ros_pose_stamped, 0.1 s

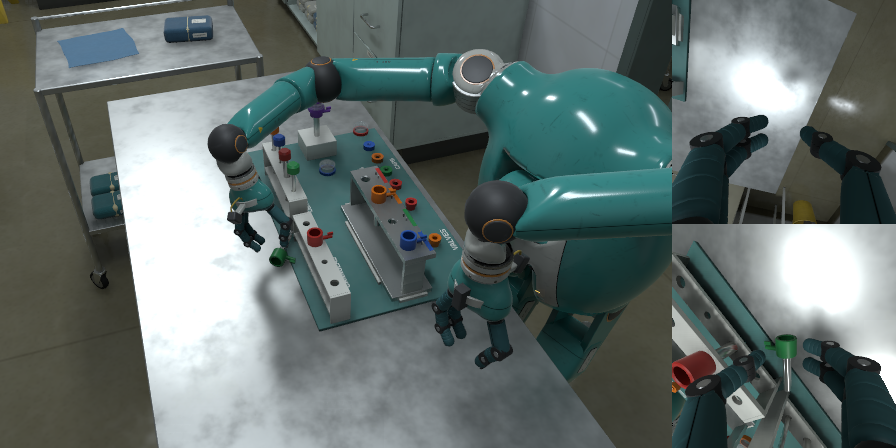R 501 -319 66, -18 23 -96, 61 -74 -29, 41, tips 0 -29 146, 12 29 147, -12 28 146. L 480 200 251, 1 1 -100, 0 100 1, 34, tips 0 26 145, 12 -25 146, -12 -25 146. Base. Camera 942 547 945, -43 -62 -65, -82 57 0
right_pose: {position: {x: 0.5007, y: -0.3193, z: 0.0656}, orientation: {x: -0.932, y: -0.332, z: 0.046, w: 0.139}}
right_gripper: {position: 0.0408}
right_thumb: {thumb_x: 0.0000, thumb_y: -0.0293, thumb_z: 0.1459}
right_index: {index_x: 0.0115, index_y: 0.0288, index_z: 0.1471}
right_middle: {middle_x: -0.0115, middle_y: 0.0284, middle_z: 0.1464}
left_pose: {position: {x: 0.4798, y: 0.2005, z: 0.2509}, orientation: {x: 0.000, y: 1.000, z: 0.004, w: 0.005}}
left_gripper: {position: 0.0343}
left_thumb: {thumb_x: 0.0000, thumb_y: 0.0264, thumb_z: 0.1451}
left_index: {index_x: 0.0115, index_y: -0.0251, index_z: 0.1463}
left_middle: {middle_x: -0.0115, middle_y: -0.0250, middle_z: 0.1462}
base: {forward: 0.0000, left: 0.0000, turn_left: 0.000}

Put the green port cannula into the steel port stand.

right_pose: {position: {x: 0.4982, y: -0.3205, z: 0.0586}, orientation: {x: -0.933, y: -0.328, z: 0.045, w: 0.139}}
right_gripper: {position: 0.0407}
right_thumb: {thumb_x: 0.0000, thumb_y: -0.0290, thumb_z: 0.1459}
right_index: {index_x: 0.0115, index_y: 0.0289, index_z: 0.1471}
right_middle: {middle_x: -0.0115, middle_y: 0.0276, middle_z: 0.1463}
left_pose: {position: {x: 0.4797, y: 0.2002, z: 0.2510}, orientation: {x: 0.000, y: 1.000, z: 0.003, w: 0.005}}
left_gripper: {position: 0.0342}
left_thumb: {thumb_x: 0.0000, thumb_y: 0.0261, thumb_z: 0.1451}
left_index: {index_x: 0.0115, index_y: -0.0251, index_z: 0.1464}
left_middle: {middle_x: -0.0115, middle_y: -0.0244, middle_z: 0.1461}
